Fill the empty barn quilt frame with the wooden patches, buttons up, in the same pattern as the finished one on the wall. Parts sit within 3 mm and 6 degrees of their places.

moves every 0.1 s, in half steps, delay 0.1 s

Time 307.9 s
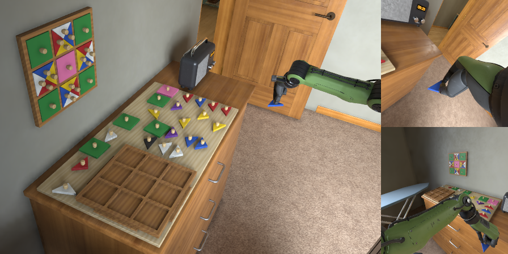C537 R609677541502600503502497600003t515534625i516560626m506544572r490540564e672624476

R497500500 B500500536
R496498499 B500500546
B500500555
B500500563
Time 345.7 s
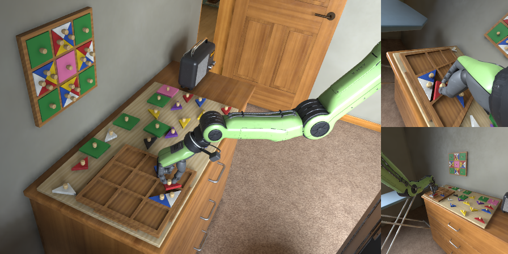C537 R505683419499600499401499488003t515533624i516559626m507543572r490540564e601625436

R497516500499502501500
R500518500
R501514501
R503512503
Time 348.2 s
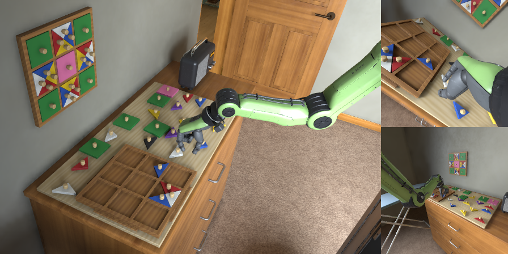C537 R521680456507600496406508532012t515527625i515566626m507543574r490540566e614631457

R553500605504538499500
R553498605506538500500
R554498604507536501500
R556500602507536501500
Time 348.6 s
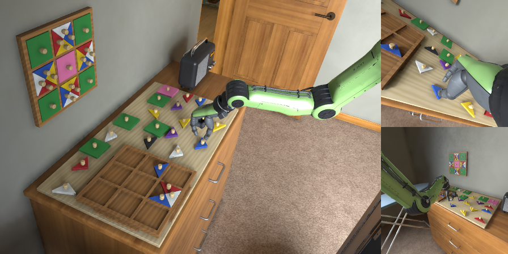C537 R531680477506600497417507556012t515527625i515566626m507543574r490540566e623631471

R556500599507536504500
R554498595507534507500
R548498580507530507500
R538498564506524506500
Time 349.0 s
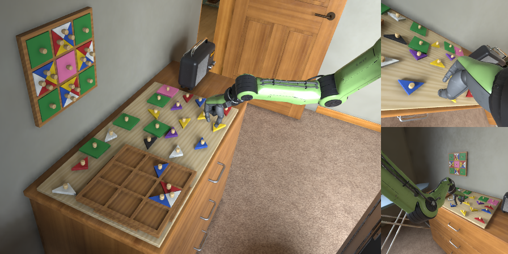C537 R542680497502600500434501575012t515527625i515566626m507543574r490540566e632627485

R527500544503516503500
R515498527503510503500
R507498513
hold
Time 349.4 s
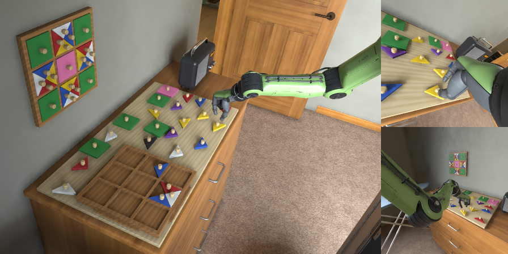C537 R548680507499600503444497583012t515527625i515566626m507543574r490540566e637624491

hold
R503510503
R504522504
R506536506497498500500
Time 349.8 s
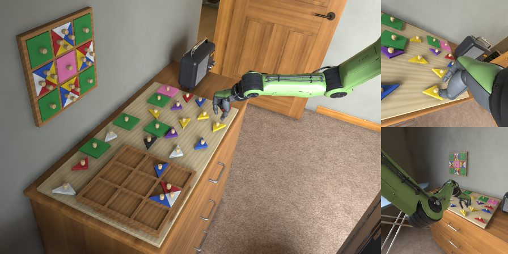C537 R548681508499600503445497583012t515527625i515566626m507543574r490540566e637624491

R503540506497496500500
R501534504
R499522501497498500500
R500510500
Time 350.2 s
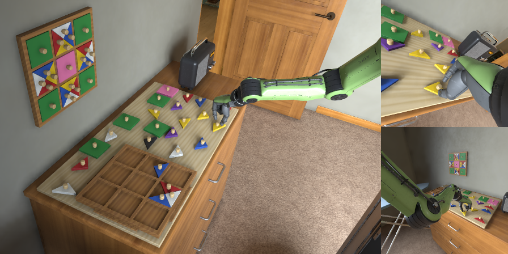C537 R549688509499600501443499582012t515527625i515566626m507543574r490540566e637625489

R501504499
hold
R500500500
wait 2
R497502494500498500500t501505500i501494500
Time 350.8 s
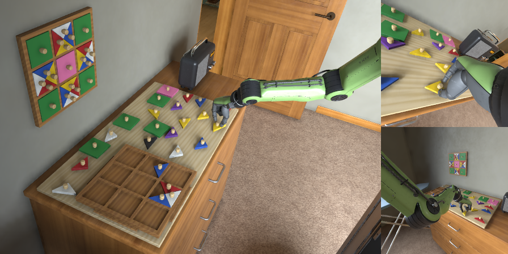C537 R549689509499600500443499582012t515527625i515566626m507543574r490540566e637625489

R496504490499498499500t500506500i501493500
Rt500506500i501492500
R497500497t500505500i501493500
Rt500505500i501493500
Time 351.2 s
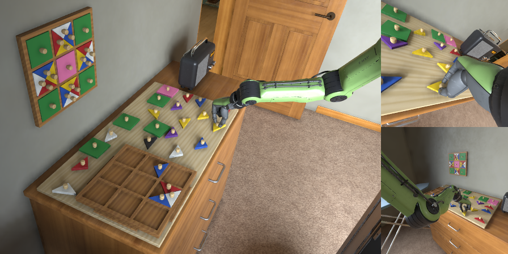C537 R549689508500600500442500582004t515532625i516560626m507543574r490540566e636626488

Rt500503499i500496499
Rm500500499r500500499
R500498500m500500498r500500498
R501490499501500501500
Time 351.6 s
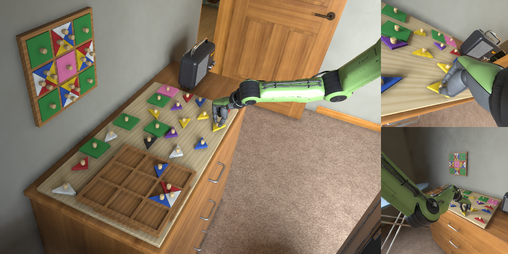C537 R548689508500600500442500582003t515533625i516558627m507543574r490540566e636626488

R500478500
R494456500504500501500
R486440503507502501500
R459448512506502500500
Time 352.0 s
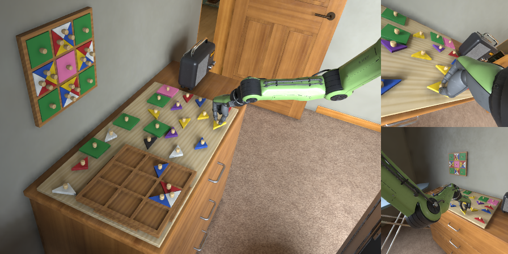C537 R548685508499600502442498582003t515533625i516558626m507543572r490540564e637625490

R436470521
R431490521
R442496515499498499500
R462498510
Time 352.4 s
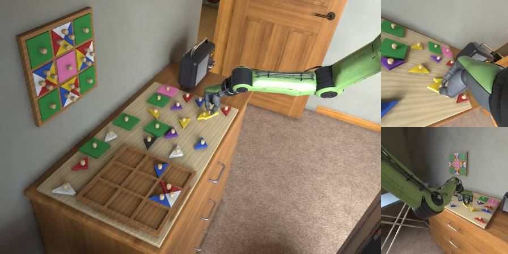C537 R536678512499600503443497582003t515533625i516558626m507543572r490540564e624623487

R479498507500498500500
R491498503
hold
R500500500
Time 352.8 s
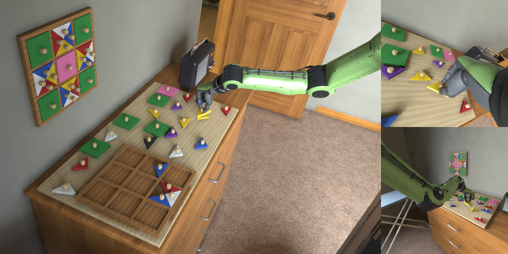C537 R532677513500600503442497581003t515533625i516558626m507543572r490540564e620622486

hold
hold
B503500508
B509500521
R497500497 B516501539
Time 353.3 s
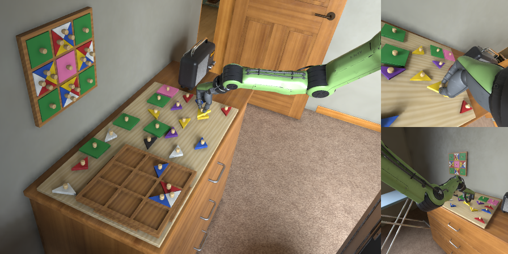C537 R531677512499600503441497581003t515533625i516558626m507543572r490540564e620622486

B523501553
R492502494 B527502564
R496500496 B531502571
B532502576
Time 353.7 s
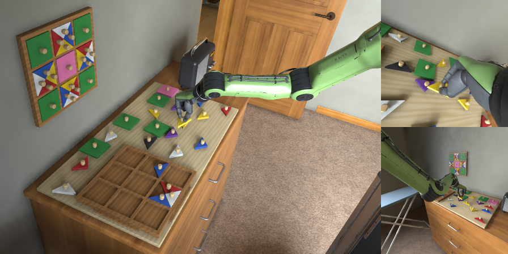C537 R509678490499600503431497572003t515533625i516558626m507543572r490540564e601622477

B533502575
B531502573
B528502566
B523501556
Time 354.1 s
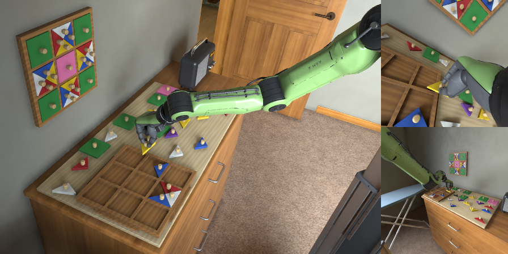C537 R481678450499600502417498556003t515533625i516558626m507543572r490540564e573622457

B518501542
B512501527
R504498504 B506500512
R503500506
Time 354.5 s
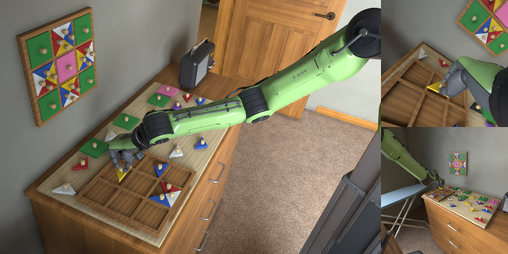C537 R468677423499600503410498544003t515533625i516558626m507543572r490540564e559622442

hold
hold
hold
hold
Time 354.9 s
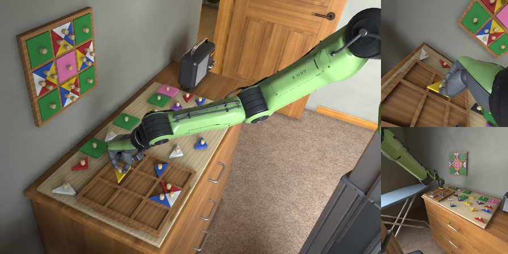C537 R468677424498600502410497544003t515533625i516558626m507543572r490540564e559622442

hold
hold
hold
R501500507
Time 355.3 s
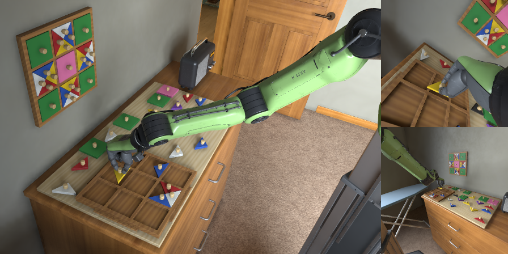C537 R468678423498600503410497544003t515533625i516558626m507543572r490540564e559622442

R504502516501504501500
R505508525
R505514528501504501500
R504516521
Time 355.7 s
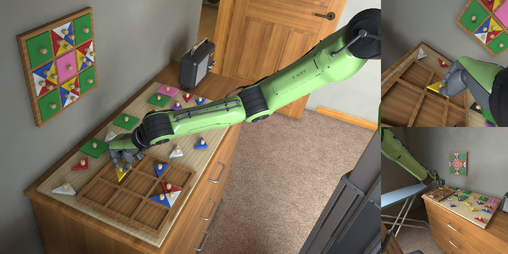C537 R469678426498600503411496546003t515533625i516558626m507543572r490540564e560622444

R501512510499502501500
R501508501
hold
hold
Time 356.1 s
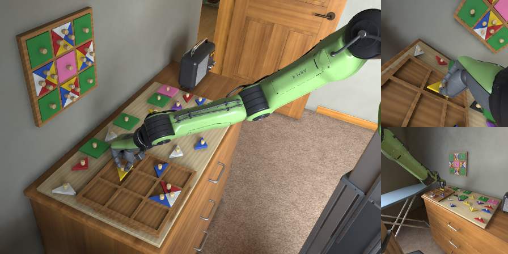C537 R469681429497600503412496547003t515533625i516558626m507543572r490540564e561622445

hold
hold
R497508500500498500500
R496518501499498501500
R497522500497498500500
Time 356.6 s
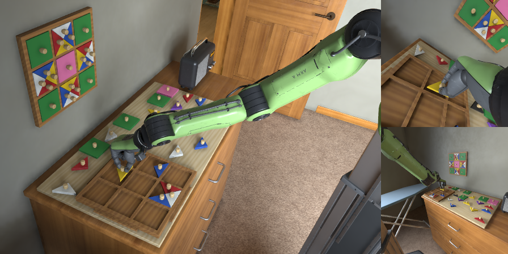C537 R469682429497600503411496546003t515533625i516558626m507543572r490540564e561622445

R500520500
R503516500
R503514500499500499500
R503510500
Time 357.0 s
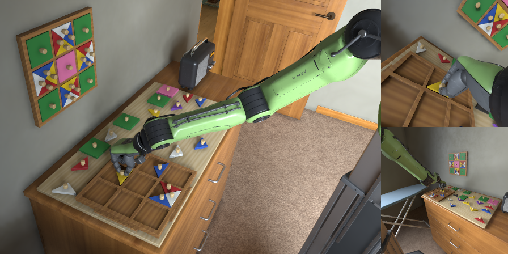C537 R469686429497600501411497546003t515533625i516558626m507543572r490540564e561623443

R501504499
hold
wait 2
Rt500501500i500498500
R500498500t499500500i500499500
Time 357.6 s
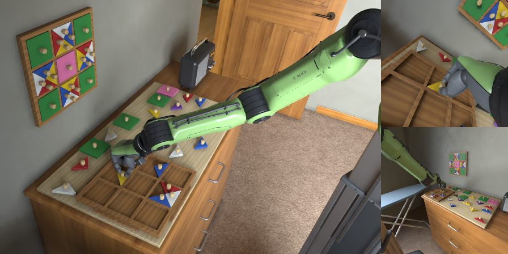C537 R469687429498600501411497546003t515533625i516558626m507543572r490540564e561623443

R500496500t500498500i500501500
R500494500t500497500i500503500
R501488499t500496500i499505500
R501480496501500501500t500494500i499509499m500500501r500500501
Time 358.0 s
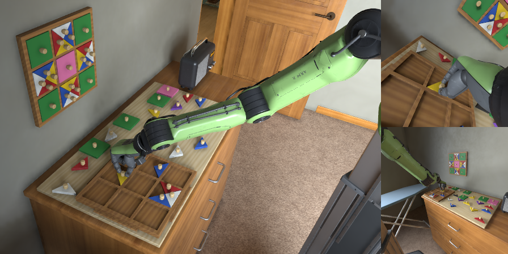C537 R469686429497600501411497546007t514530625i515561627m507543572r490540564e561623443

R503470477503494500500t500497500i499507499
R505464453503486500500i500504499m500500502r500500502
R508474422500476497500t501501500
R509490401500468494500
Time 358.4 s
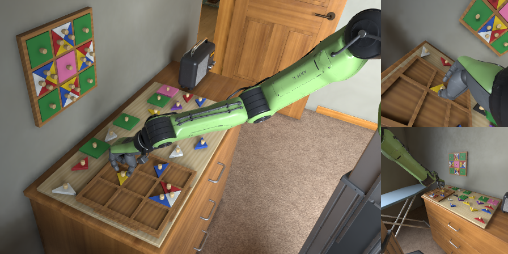C537 R470680423497600502409496540013t514527625i515567625m507543574r490540565e561623443

R511498394499464496500
R511500400499466499500i500499500
R511500414499470499500
R508500431499476499500
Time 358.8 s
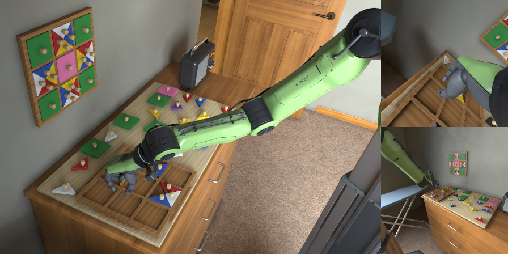C537 R472679402499600501402499517012t515527625i515566625m507543574r490540566e562626434

R506500452499484499500
R504502470500490500500
R503502486
hold
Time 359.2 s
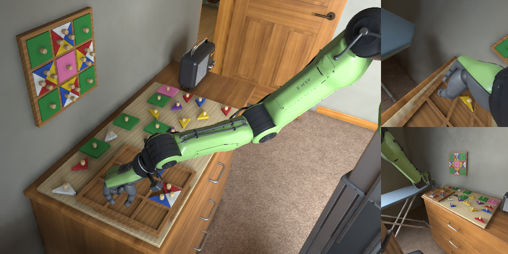C537 R473679394499600501400499507012t515527625i515566625m507543574r490540566e563628428

hold
B499500499
B494500490
R500500500 B485500475
R501498504 B475501456
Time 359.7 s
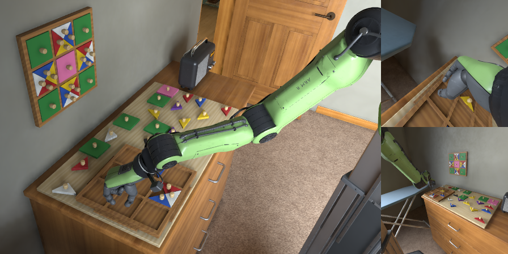C537 R473680395499600501400499507012t515527625i515566625m507543574r490540566e563628429

B466502441
R507496507 B460503432
R506498503 B457503431
B459502434
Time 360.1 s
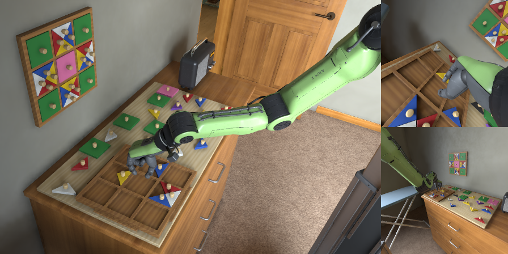C537 R487680428500600501403499522012t515527625i515566625m507543574r490540566e581628447

B464502442
B473501454
B483501471
R494502497
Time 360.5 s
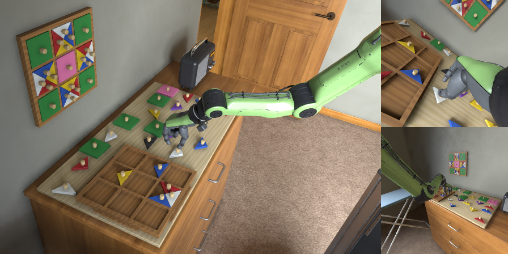C537 R509679461499600501408499539012t515527625i515566625m507543574r490540566e604628465

R492502494
R494502494
hold
hold
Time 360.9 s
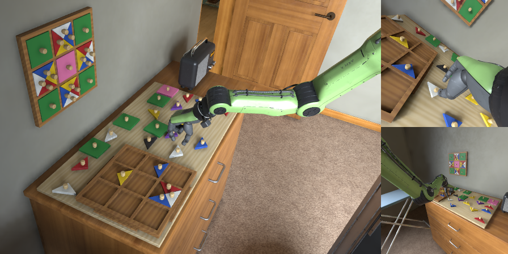C537 R510680464500600501408499540012t515527625i515566625m507543574r490540566e607628466

hold
hold
R497500500500500500500
hold
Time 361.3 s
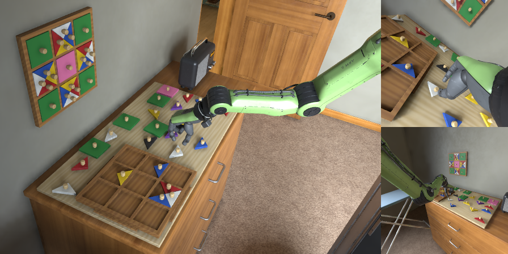C537 R511680464500600501408499540012t515527625i515566625m507543574r490540566e607628466

R500500500
hold
R501506501
R500516503
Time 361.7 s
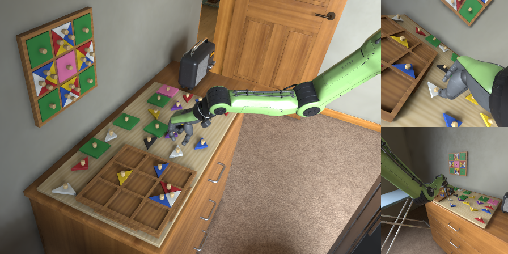C537 R511680464500600501408499540012t515527625i515566625m507543574r490540566e607628466

R499530501500498500500
R497540500500496500500
R500538500
R500528500500498500500
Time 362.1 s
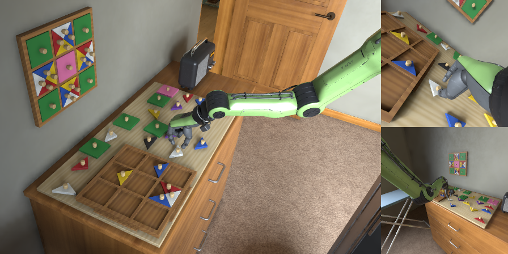C537 R510685465500600501408500539012t515527625i515566625m507543574r490540566e606628465

R500514500
R500506500500500500500
hold
hold
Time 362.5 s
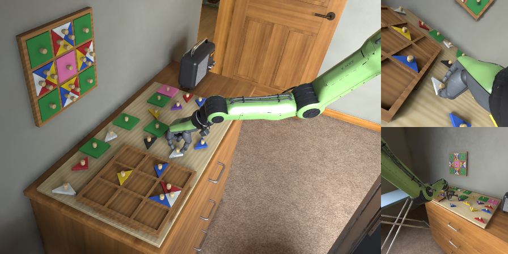C537 R510689465500600500407500538012t515527625i515566625m507543574r490540566e606628464

hold
Rt500506500i500495500
R501502499
Rt500506500i500495500
Rt500506500i501495500
Rt500506500i501495500
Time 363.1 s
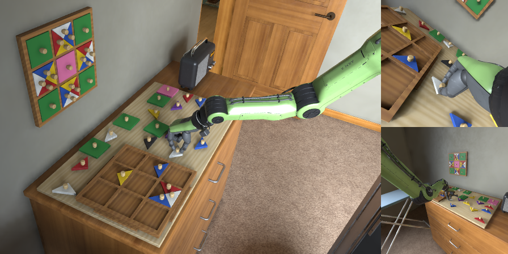C537 R511689464500600500407500538004t515533625i515562625m507543574r490540566e606628464

Rt500502500i500498500
Rt500503499i500498499m500500499r500500499
R500498500m500500498r500500498
R500488500
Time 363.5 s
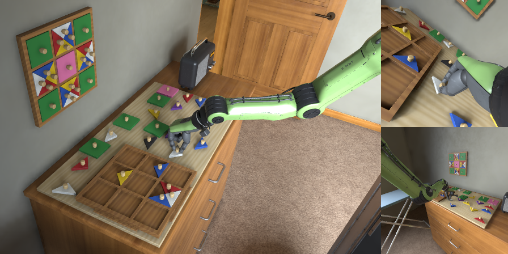C537 R511689464500600500407500538002t515535625i515560626m507543574r490540566e606628464

R501472501501502501500
R506452506500508500500
R510442510499518496500
R514452517496528493500
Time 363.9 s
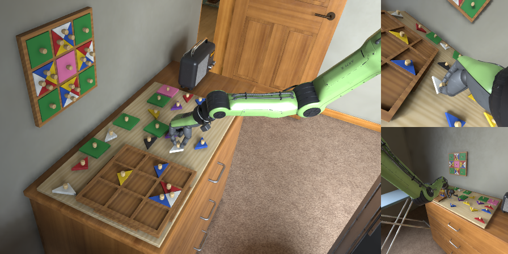C537 R511682465500600501409500541002t515535625i515561626m507543572r490540564e607628466

R517474523492534491500
R520488526492538491500
R521494527492538491500
R522494528493538493500
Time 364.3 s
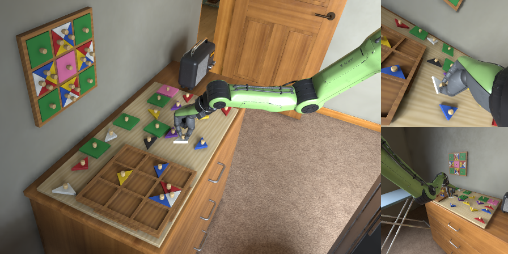C537 R515677470505600495422507562002t515535625i515561626m507543572r490540564e606627469

R522496528494540494500
R522496528496540493500
R522498528496540493500
R522498528497538494500
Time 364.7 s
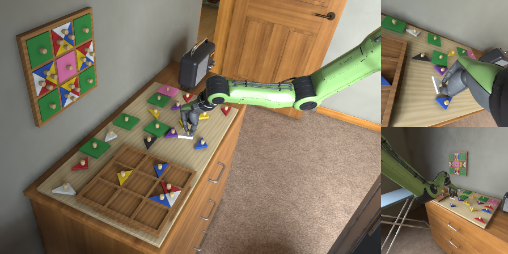C537 R520676475507599489443513581002t515535625i515561626m507543572r490540564e605625471

R524498530499540496500
R524498530499540496500
R525498528501540496500
R525498528501540496500
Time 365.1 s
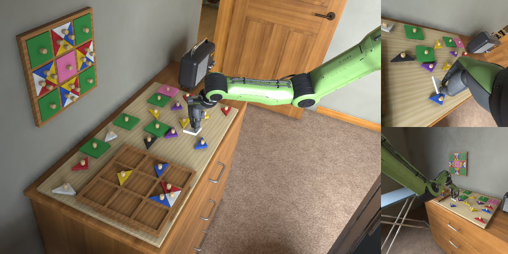C537 R524676481507599486468516593002t515535625i515561626m507543572r490540564e604624472

R525500528501540496500
R525500528503538497500
R525500528506538497500
R528500528506540497500
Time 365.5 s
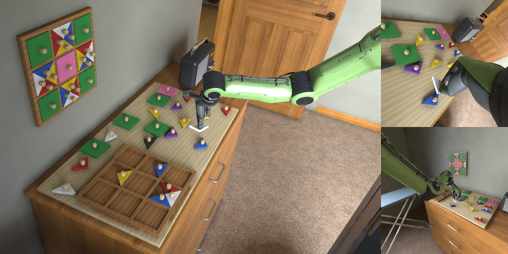C537 R529676486505599486496514599002t515535625i515561626m507543572r490540564e603623474

R528500528506540497500
R530502527509540497500
R530502527509538497500
R530502527510538499500
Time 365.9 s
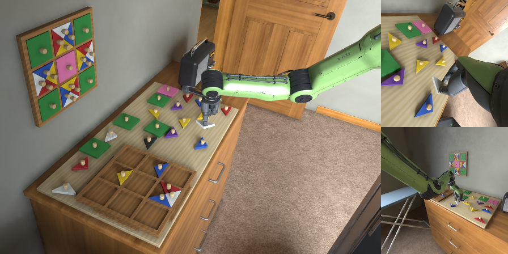C537 R535677492503599489524510597002t515535625i515561626m507543572r490540564e602622475

R530502527511538500500
R530502524511538500500
R528502523511536497500
R525500520510530499500
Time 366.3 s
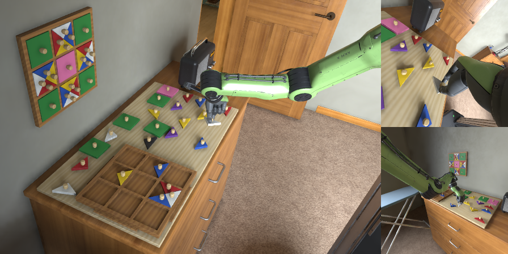C537 R540677498501600496549503587002t515535625i515561626m507543572r490540564e602621476

R521500516510524499500
R515500510507516499500
R508500506504510499500
hold
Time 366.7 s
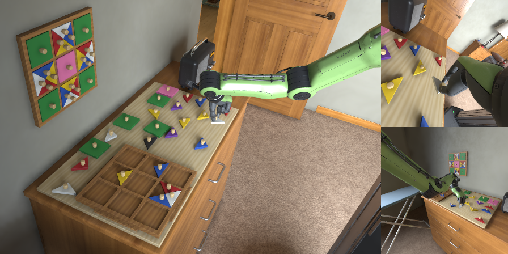C537 R544678501502600502562498578002t515535625i515561626m507543572r490540564e601620476

R501498501
hold
R501500499500502500500
hold
R499500499500500500500
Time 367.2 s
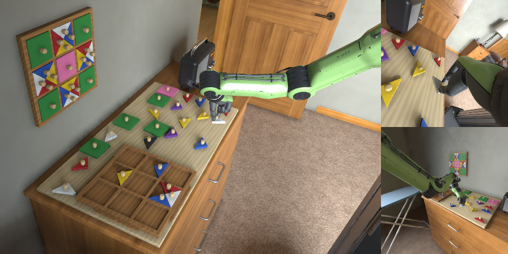C537 R545677501502600502563497577002t515535625i515561626m507543572r490540564e601620476

B501500501
B507500510
B518500526
R496500496 B531501542
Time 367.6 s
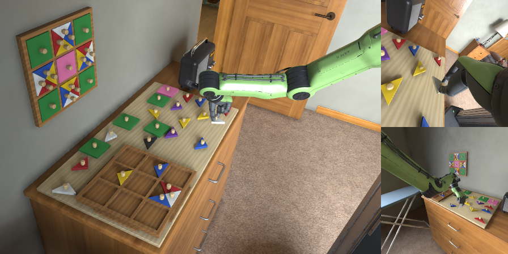C537 R543677500502600502562497578002t515535625i515561626m507543572r490540564e599620475

B542501551
R493502493 B547502557
B546502559
B541501555
